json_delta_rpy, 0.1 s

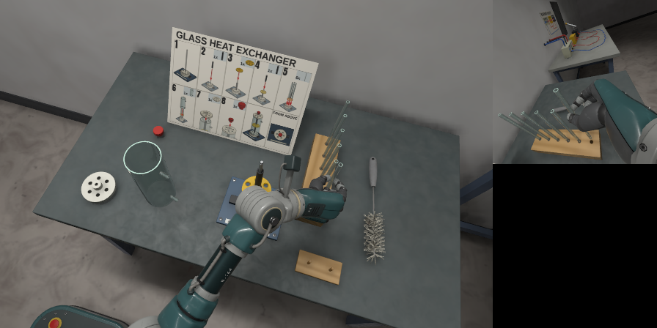R 641 -663 251, 81 -16 -56, -18 -98 1, 0, tips 15 38 124, 16 57 125, 7 44 63, -10 41 57, -22 41 51. Base. Camera 289 -538 918, 45 9 -89, 28 -96 4

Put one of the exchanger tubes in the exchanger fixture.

{"arm": {"position": {"x": -1.8, "y": 5.9, "z": 15.0}, "rotation": {"roll": 0.0, "pitch": 0.0, "yaw": -1.0}}}
